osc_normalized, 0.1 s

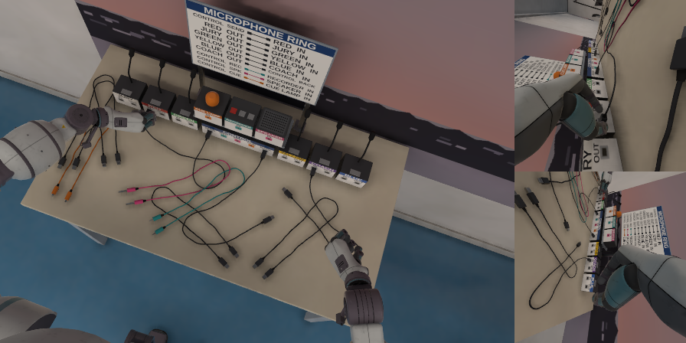R 561 -443 215, 62 -35 -70, 50 87 1, 11, tips 21 36 153, 23 81 155, 8 54 93. L 791 336 46, 72 -8 -68, -6 98 -17, 12, tips 21 -35 153, 23 -81 155, 9 -55 89. Base. Camera 218 -181 1477, 34 5 -94, 34 -94 7

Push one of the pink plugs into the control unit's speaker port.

[0.000, 0.000, 0.000, 0.000, 0.000, 0.000, 0.81, 0.000, 0.000, 0.000, 0.000, 0.000, 0.000, 0.000, 0.000, 0.000, -0.031, -0.002, 0.038, 0.000, 0.000, 0.008, 0.80, 0.000, 0.000, 0.000, 0.000, 0.000, 0.000, 0.000, -0.002, 0.008, 0.000, 0.000, 0.000]
